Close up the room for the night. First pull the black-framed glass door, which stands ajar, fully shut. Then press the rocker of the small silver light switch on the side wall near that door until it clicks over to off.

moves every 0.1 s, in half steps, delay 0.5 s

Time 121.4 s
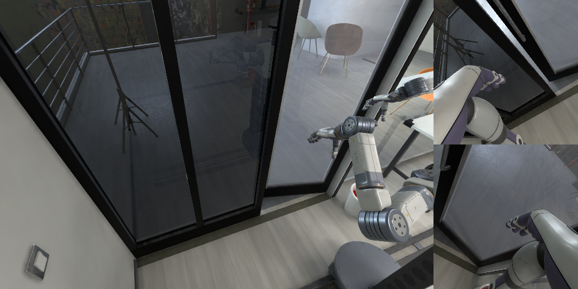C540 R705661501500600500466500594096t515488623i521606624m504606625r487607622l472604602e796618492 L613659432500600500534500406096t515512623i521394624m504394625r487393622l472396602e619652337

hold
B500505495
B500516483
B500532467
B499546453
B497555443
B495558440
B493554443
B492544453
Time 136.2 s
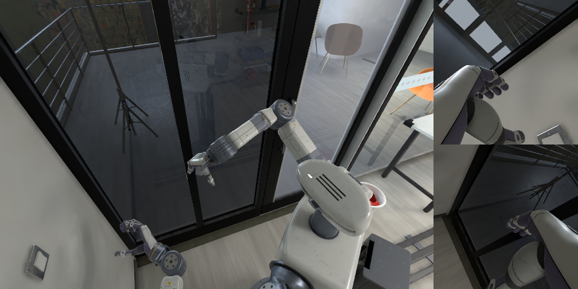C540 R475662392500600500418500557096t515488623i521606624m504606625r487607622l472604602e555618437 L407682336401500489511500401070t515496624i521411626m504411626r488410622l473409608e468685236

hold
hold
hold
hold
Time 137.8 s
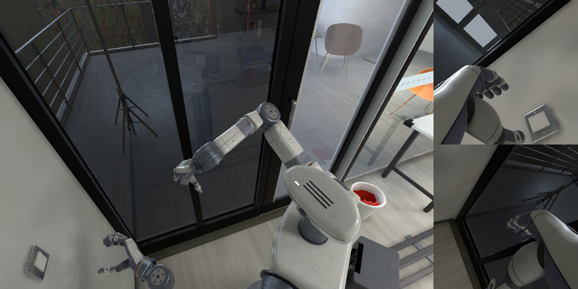C540 R465661384500600500415500553096t515488623i521606624m504606625r487607622l472604602e542618433 L398682326401500484516500401070t515496624i521411626m504411626r488410622l473409608e465685229

L392482507500510500500
L408486497
L429494490500504500500
L447498485
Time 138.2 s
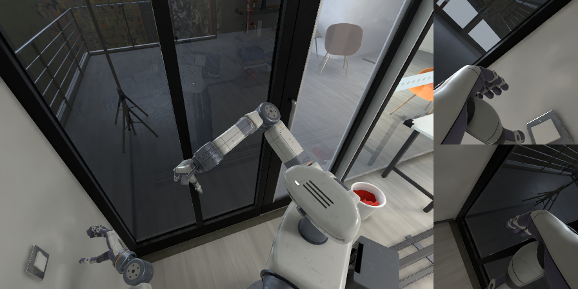C540 R465661384500600500415500553096t515488623i521606624m504606625r487607622l472604602e542618433 L381677332401500490510500401070t515496624i521411626m504411626r488410622l473409608e459686237

L461500485
L470500488
L478500491
L481502493
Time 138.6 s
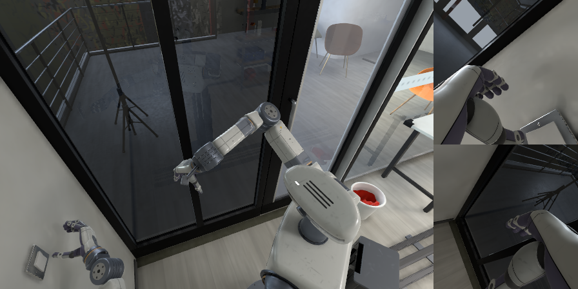C540 R465661384500600500415500553096t515488623i521606624m504606625r487607622l472604602e542618433 L360673334400500495505500400070t515496624i521411626m504411626r488410622l473409608e454683245

hold
L483506494500502500500t498499500
hold
hold
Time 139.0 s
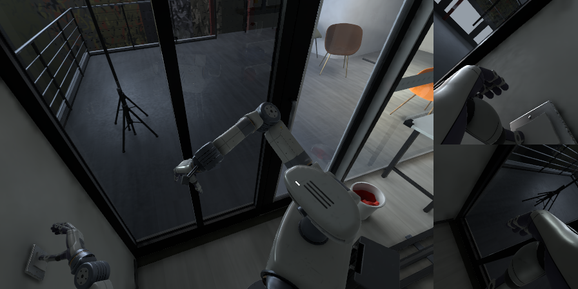C540 R465661384500600500415500553096t515488623i521606624m504606625r487607622l472604602e542618433 L352673332400500496504500400070t515496624i521411626m504411626r488410622l473409608e452681247

L509506491t497499501
L538506490t497505501i500494500m500494500r500494500l500495498
L580506492t499517498i500484498m500483499r500486500l500490495e528502447
L609500491m500484500e534500439
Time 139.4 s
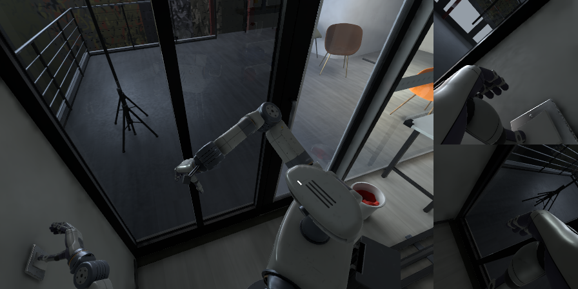C540 R466661385500600500415500553096t515488623i521606624m504606625r487607622l472604602e542618434 L352672332400500495505500400071t517497624i521411626m504411626r488410622l473409608e452681248

L624494492t501510498r500492500l499493496
L622496493i500497500r500495500l499494497
L597500494t501501500l499494497
L567502495l499495497
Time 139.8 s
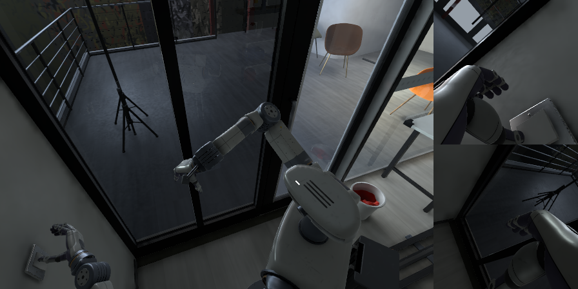C540 R464662385500600500415500553096t515488623i521606624m504606625r487607622l472604602e542618433 L354673331400500496504500400073t514497625i521409626m504410626r487409622l473408608e453682245

L537502498
hold
hold
hold
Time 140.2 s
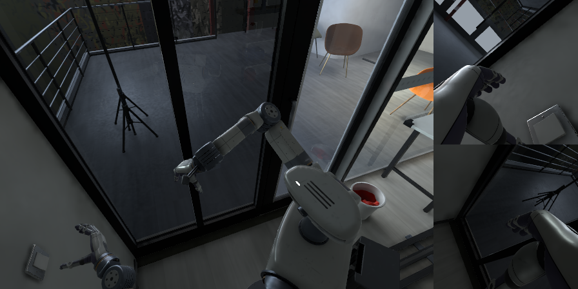C540 R465661384500600500415500553096t515488623i521606624m504606625r487607622l472604602e542618434 L377673329400500497503500400096t514512623i521394624m504394626r487395622l473400605e460681233

hold
hold
hold
L499500497
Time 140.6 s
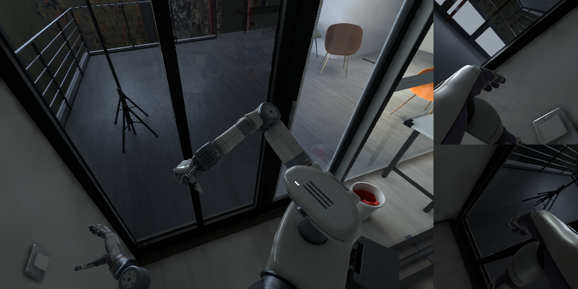C540 R465661384500600500415500553096t515488623i521606624m504606625r487607622l472604602e542618433 L386673328400500497503500400096t515512623i521394624m504394626r487393622l473398604e463681230

hold
hold
hold
hold
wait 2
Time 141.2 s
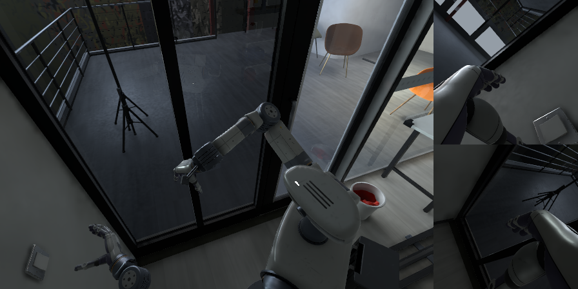C540 R465661384500600500415500553096t515488623i521606624m504606625r487607622l472604602e542618433 L386673328400500497503500400096t515512623i521394624m504394626r487393622l473399604e463681230

hold
hold
hold
hold
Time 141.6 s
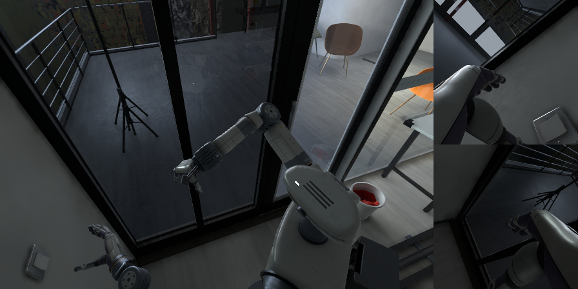C540 R465661384500600500415500553096t515488623i521606624m504606625r487607622l472604602e542618433 L385673328400500497503500400096t515512623i521394624m504394626r487393622l473398604e463681229

hold
hold
hold
hold
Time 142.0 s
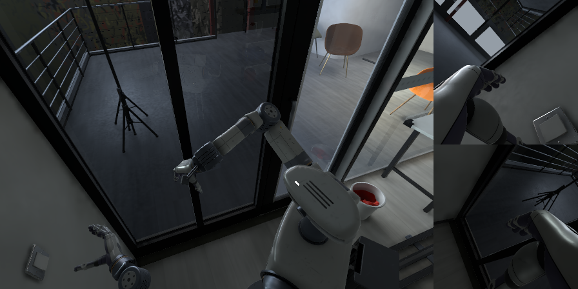C540 R465661384500600500415500553096t515488623i521606624m504606625r487607622l472604602e542618433 L385673328400500497503500400096t515512623i521394624m504394626r487393622l473398604e463681229

done
